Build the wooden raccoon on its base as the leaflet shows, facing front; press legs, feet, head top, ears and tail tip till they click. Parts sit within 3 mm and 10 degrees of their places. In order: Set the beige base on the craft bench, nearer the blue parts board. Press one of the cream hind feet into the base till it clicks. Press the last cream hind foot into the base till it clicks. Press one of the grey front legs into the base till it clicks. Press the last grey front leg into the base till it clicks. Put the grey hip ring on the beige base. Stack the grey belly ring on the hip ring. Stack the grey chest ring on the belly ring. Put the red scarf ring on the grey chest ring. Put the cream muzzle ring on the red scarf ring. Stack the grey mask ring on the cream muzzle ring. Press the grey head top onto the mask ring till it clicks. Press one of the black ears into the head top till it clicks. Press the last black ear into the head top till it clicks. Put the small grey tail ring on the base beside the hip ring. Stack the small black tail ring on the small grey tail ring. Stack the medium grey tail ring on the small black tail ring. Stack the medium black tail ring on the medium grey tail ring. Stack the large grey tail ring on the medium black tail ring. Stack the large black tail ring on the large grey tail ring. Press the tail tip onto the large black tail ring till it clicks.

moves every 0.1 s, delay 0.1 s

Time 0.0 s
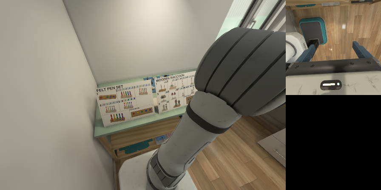C543 R611603328500600499595500530110e537520278

hold
R500497500
R500490500e500491500
R500481500e500482500
R500474500e500476500
R500473500e499477500
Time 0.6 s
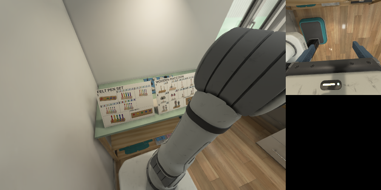C543 R611602328500600499595500530110e537520278

R500474500e499478500
R500478500e500478500
R500481500e501478500
R500487500e502479501
hold
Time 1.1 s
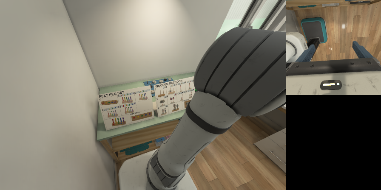C543 R611602328500600499595500530110e537521278

hold
hold
hold
hold
R489499502500499500497
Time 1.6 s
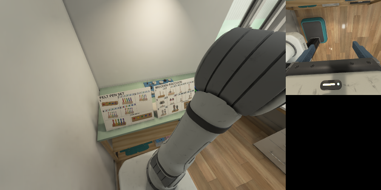C543 R611603328500600499595500530110e537520278

R475499504500499500490
R456499506500498500500
R443499508500497500493
R434500509500496500500
R430500510500496501493
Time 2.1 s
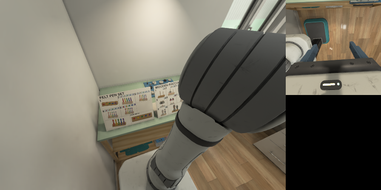C543 R593603331501600499594499533093e529520272

R429500510500496501500
R430499510500496501493
R430499510500496501500
R430500510500496501493
R430500510500495502500
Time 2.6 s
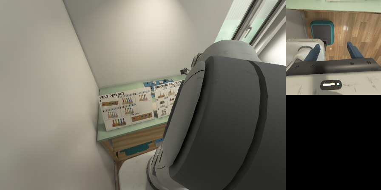C543 R555603337502600499592499540071e521521254

R430500510500495502493
R429500509500496502500
R429500510500496501492
R429500510500496501500
R430500511500496501493
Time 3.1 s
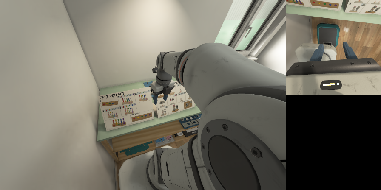C543 R521603342502600499588499547056e529521253

R430500510500496502500
R429500510500496502494
R430500510500496502500
R434500510500496501497
R447500508500497501500
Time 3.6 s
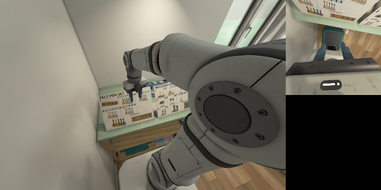C543 R487603347501600500585499553040e529520269

R462500505
R480500503
R493500501
hold
hold
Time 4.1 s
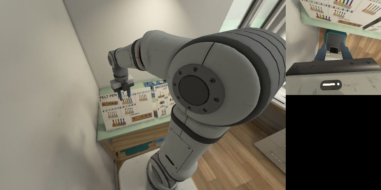C543 R477603349500600500584500554040e526520274

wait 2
B500500497
B500500490
B500500481
B500500470
B500500460
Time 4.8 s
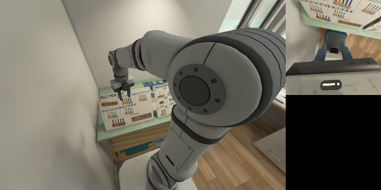C543 R477603349500600500584500554040e526520274

R501500501 B500500450
B500500440
B499500430
B500499421
B500499413
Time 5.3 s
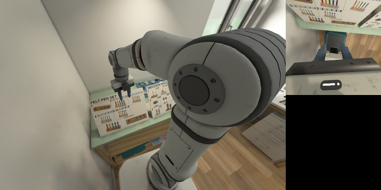C543 R477603349500600500584500554040e526520274

B500498406
R501500501 B499499396
B499498390
B501497385
B500498380
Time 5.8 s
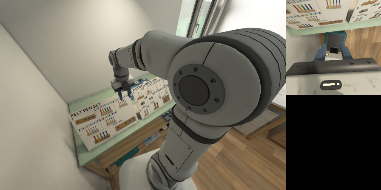C542 R478603349500600500584500554040e526520275

R500500500 B498499374
B499496372
B501494373
B499496372
B498497368
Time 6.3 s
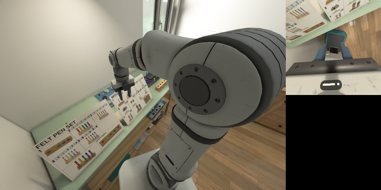C543 R478603349500600500584500554040e525520273

B501491376
B501491380
B498496382
B500491385
B502487398
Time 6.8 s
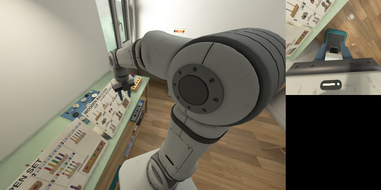C542 R478603350500600500584500554040e526520275

B499492405
B498491403
B501485417
B497488421
B496489421
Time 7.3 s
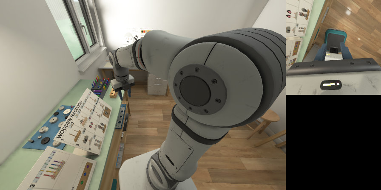C543 R477604349500600499584501554040e524520272

B497484432
R503501504 B496483438
B495485442
B496483448
B497482457
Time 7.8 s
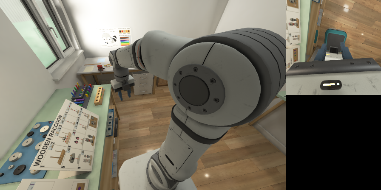C542 R478603349500600500584500554040e527520275

B496482465
B496482472
R498499497 B498481481
B503481486
B511481492
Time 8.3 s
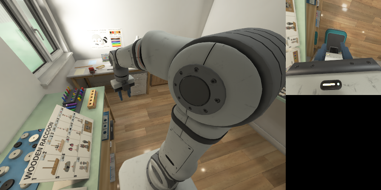C543 R477603349500600500584500554040e525520274

B520481500
B529483511
R499501501500499500500 B536484516
B542485517
B547485517
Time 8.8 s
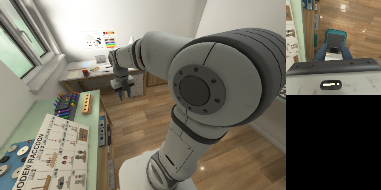C543 R477603349500600500584500555040e525520276

B551486517
B554487517
B555488517
B555488517
B552489518
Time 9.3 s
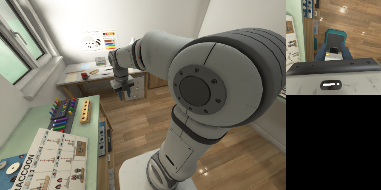C543 R477603349500600500584500555040e525520276

B549489518
R500499499 B544490518
B538490518
B531491518
B523491518
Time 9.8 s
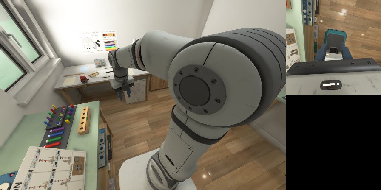C543 R477603349500600500584500555040e525520275

B514491518
B506491519
B501491521
B500492522
B500492527
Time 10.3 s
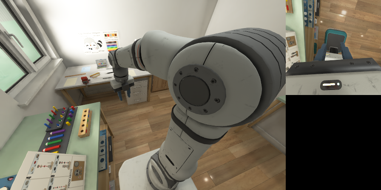C543 R477603349500600500584500555040e526520274

B500492535
B499492544
B500492553
R499500499 B500493563
B501492572
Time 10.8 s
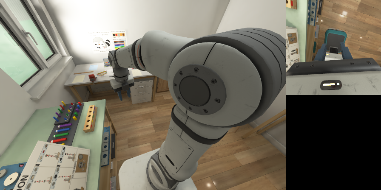C543 R477603349500600500584500555040e525520274

B500493581
B500493588
R499500500 B499494597
B500494604
B500494611
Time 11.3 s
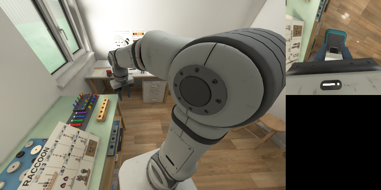C543 R477603349500600500584500555040e525520273

R500500499 B501495616
B501496624
B501496630
B501496635
B502498638
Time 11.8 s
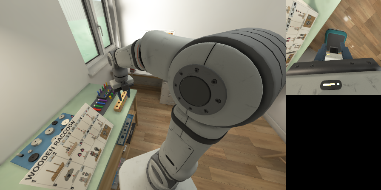C543 R477603349500600500584500555040e526520274

B501497639
B500496639
B501499637
B503502631
B499497624
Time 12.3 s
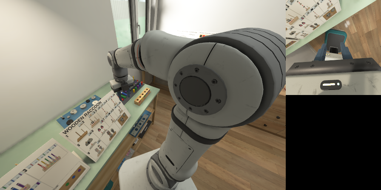C543 R476603349500600500584500555040e525520274

B499498617
B503504603
B502503601
B501499595
B503503591
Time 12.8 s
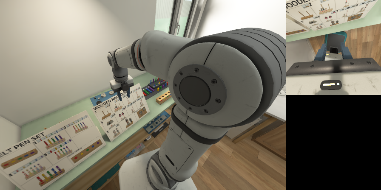C543 R477604348501600500584499554040e529519273

B503504587
R494503503 B499500580
B500501576
B501504565
R493503503 B501503559
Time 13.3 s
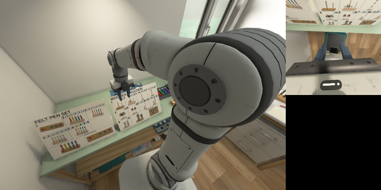C542 R476603349500600500584500555040e524520274

B500501552
B501503543
R498501501 B500504535
B500503527
B501503519
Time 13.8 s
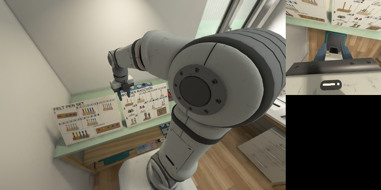C543 R477603349500600500584500555040e527520273

R501499500 B508504512
B519504507
R500501502 B531503501
B539502494
B542501491
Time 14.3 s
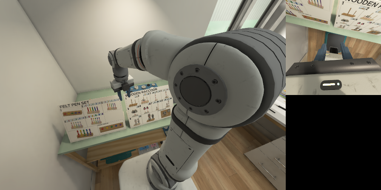C543 R477603349500600500584500555040e525520276

B541501491
B535500491
B524500491
B512500491
hold
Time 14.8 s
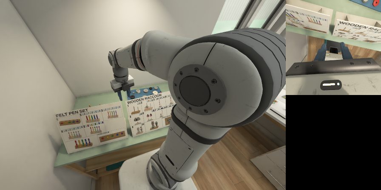C543 R477604349500600500584500555040e526520273

hold
hold
hold
hold
hold
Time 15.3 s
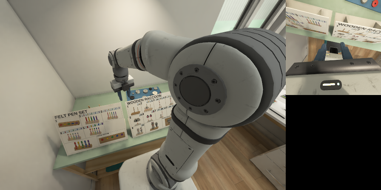C543 R477603349500600500584500555040e526520274

R490503505501501501500 B500500500
R478506512501500501500
R463509519502495501500
R454511523502489501500
R448511524502480502500
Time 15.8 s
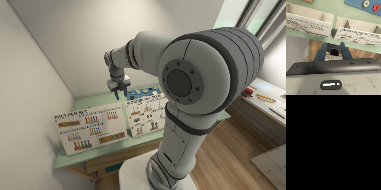C543 R469605353499600502583500556040e521520279

R446511525501473501500
R446512523500469501500
R446515521500468500500
R447520518500469499500
R448524517500470498500
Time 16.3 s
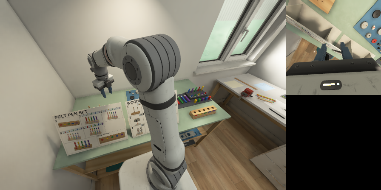C543 R441612366498600501547500589040e500528301

R450527514499471498500
R451529513499472497500
R452531511500473497500
R453532511500475497500
R456530510500478498500
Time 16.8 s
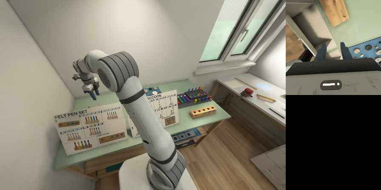C543 R418624372503600500505500600040e482540312

R458529510501480499500
R459527508501483501500
R461525507500487502500
R466520506499492504500
R473516505499496505500
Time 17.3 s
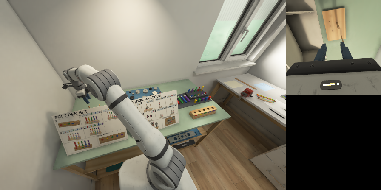C543 R396640377504600501471501596040e463561321

R485508503
R495503501
hold
hold
R500508501
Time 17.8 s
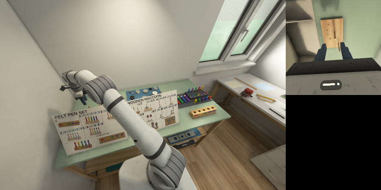C543 R390643378500600500469500595040e461565322

R500517502
R500527503500501500500
R500530504
R500530503
R500528502
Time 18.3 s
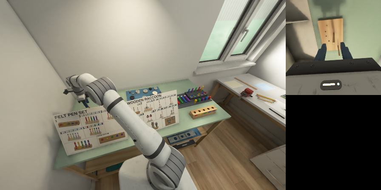C543 R390654380500600500470500595040e460568324

R500524501
R500520500
R500512500
hold
hold
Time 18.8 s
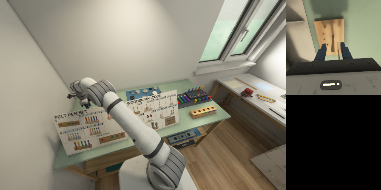C543 R390663380500600500470500595040e458572326

R500499500500500500460
hold
hold
hold
hold
hold
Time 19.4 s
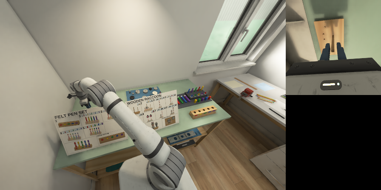C543 R390663380500600500470500595010e458572326

hold
hold
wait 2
R500494501
R502489502
R509483510500502500500
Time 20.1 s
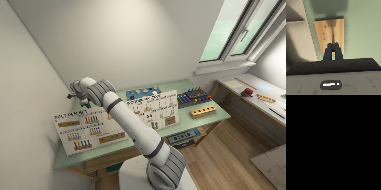C543 R390663380500600500470500595008e458572325

R518480518500503500500
R527480526500504500500
R531486530500504500500
R532489531500504500500
R533492531500505499500
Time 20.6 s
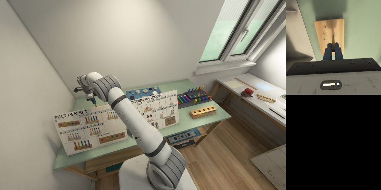C543 R402657392498600500476500597008e466568331

R533493531500505499500
R533493532500505499500
R532491531500504500500
R531492530500504500500
R529493528500504500500
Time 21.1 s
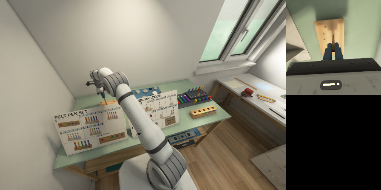C543 R417656407499600500483500599008e472568337

R527493525500504499500
R521493519500503499500
R514494513500502499500
R507495505
hold
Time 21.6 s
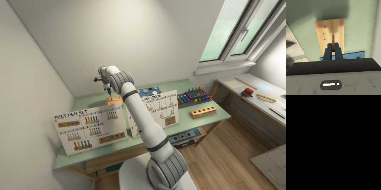C543 R427655417499600500488500599008e478570342

hold
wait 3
R501495498
hold
hold
hold
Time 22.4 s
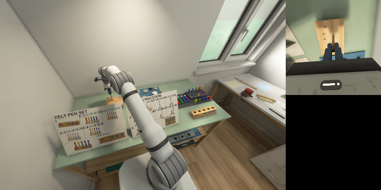C543 R427655417499600500488500599008e478570343

R501501499
R502507500
R502512500499500499500
R501511500
R500508499
R501504499
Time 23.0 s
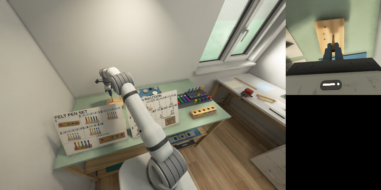C543 R427661417499600500488500599008e477573344

R501502499
R501502499
R501502499
R501503499
hold
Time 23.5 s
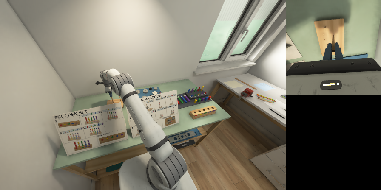C543 R427663417500600500488500599008e477574345

hold
R502499499
R502500499499500501520
R502499499
hold
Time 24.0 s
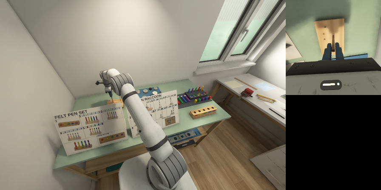C543 R427663418499600500488500599019e477574345

hold
R500499500500500500500
R500490500
R503480500500501500500
R513471501500505501500
